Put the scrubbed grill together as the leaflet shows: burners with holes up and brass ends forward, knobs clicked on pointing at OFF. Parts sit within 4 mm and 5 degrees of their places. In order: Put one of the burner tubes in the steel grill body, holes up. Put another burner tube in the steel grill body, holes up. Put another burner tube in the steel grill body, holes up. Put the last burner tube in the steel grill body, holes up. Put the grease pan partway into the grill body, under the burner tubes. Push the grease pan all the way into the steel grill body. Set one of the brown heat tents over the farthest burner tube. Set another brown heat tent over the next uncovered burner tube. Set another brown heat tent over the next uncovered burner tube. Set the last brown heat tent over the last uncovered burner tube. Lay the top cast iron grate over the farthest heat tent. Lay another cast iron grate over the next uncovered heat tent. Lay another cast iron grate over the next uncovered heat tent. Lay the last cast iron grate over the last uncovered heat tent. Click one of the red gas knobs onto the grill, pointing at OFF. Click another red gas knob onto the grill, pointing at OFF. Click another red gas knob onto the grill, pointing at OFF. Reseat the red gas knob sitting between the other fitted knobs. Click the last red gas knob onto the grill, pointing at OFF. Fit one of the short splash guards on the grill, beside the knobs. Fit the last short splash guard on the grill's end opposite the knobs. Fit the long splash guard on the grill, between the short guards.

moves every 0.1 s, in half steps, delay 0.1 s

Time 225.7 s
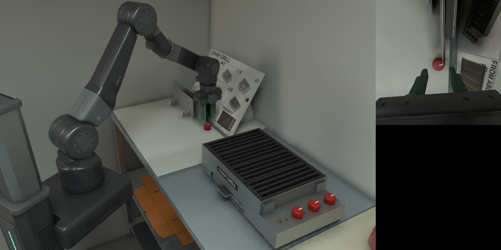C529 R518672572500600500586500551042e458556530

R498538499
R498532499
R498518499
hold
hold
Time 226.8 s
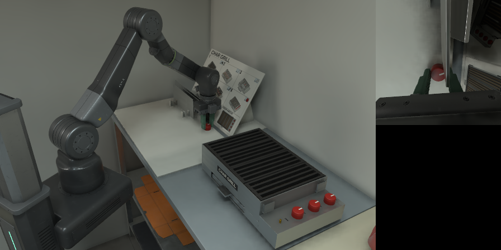C529 R518682571499600500586500551030e461561534

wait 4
R498472499
R498442499
R497418498
R499408494
R505400482
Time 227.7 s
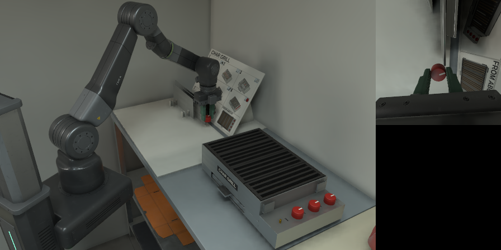C529 R518669571500600500586500551030e458556530

R510400459498502499500
R518426424500504500500
R526458396500506500500
R532482383500508500500
R531492380498508499500
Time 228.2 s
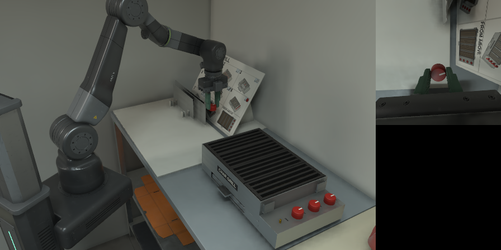C529 R523650552500600501588500548030e453545516

R531498377498508499500
R530498379500508500500
R530498379500508500500
R530498379498506499500
R530498379498506499500
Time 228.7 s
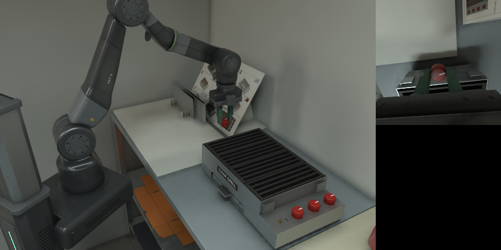C529 R532649519500600501591500541030e456541501

R530496379498508499500
R531498380497508501500
R531498380497508501500
R530498379498508499500
R528496381500508500500
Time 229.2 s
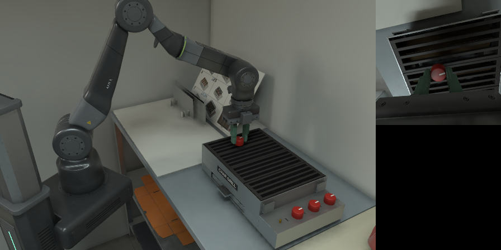C529 R542649485500600500594500535030e462542488

R528498381500506500500
R531498380498506499500
R531496380498508499500
R530498382498508499500
R528498381498508499500
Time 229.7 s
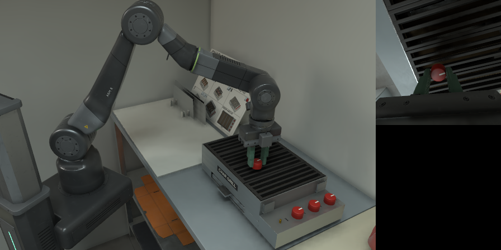C529 R551649452500600500596500528030e470547474

R530498379498508499500
R530502382500508500500
R528510390500506500500
R520528416498504499500
R512544448498504499500
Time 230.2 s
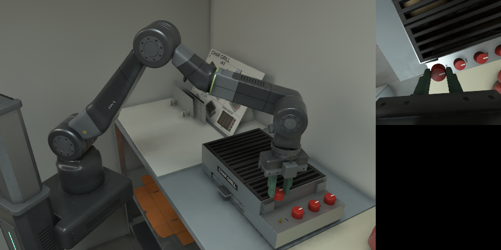C529 R559651420499600501598500522030e480557458

R505550477
R500544496
R499524502
hold
hold
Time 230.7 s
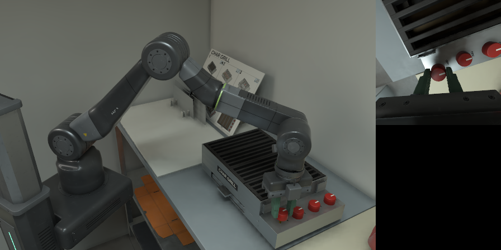C529 R560661415500600500598500520030e485563453

hold
R497500501
R499504502
R498512503
R498516503
R497516501
R497510501
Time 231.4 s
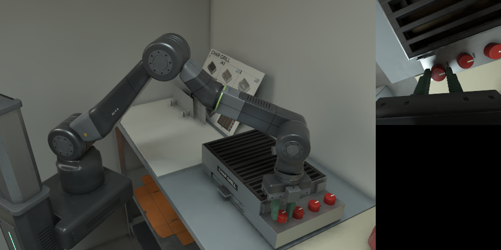C529 R560664415500600500598500520030e486564453

hold
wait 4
R499498502
hold
hold
R499508502
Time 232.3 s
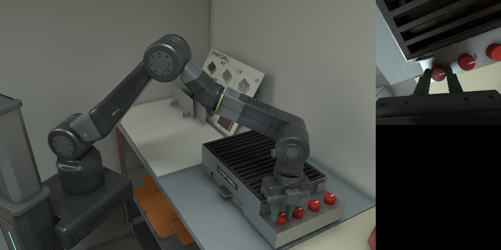C529 R560665415500600500598500520030e486565453

R499516502
R499518502
R499520502
R499522502
hold
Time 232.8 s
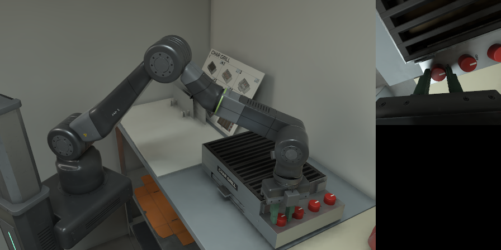C529 R560667415500600500598500520030e487565453

hold
R499508502
R499496502
R499494502
hold
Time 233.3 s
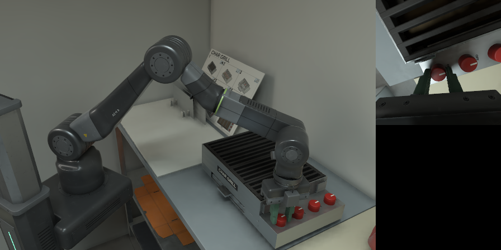C529 R560667415500600500598500520030e487565453

hold
R499494502500500500512
hold
hold
hold
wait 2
